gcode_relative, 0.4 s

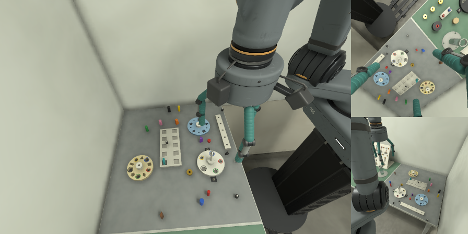R 482 103 371, 0 0 -100, 0 100 0, 128. Base. Camera 597 338 711, 3 -67 -74, -100 5 -9

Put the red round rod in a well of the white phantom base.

G91 G1 X0.0 Y0.7 Z-22.3
M100 (base) 0.0 -0.3 0.0
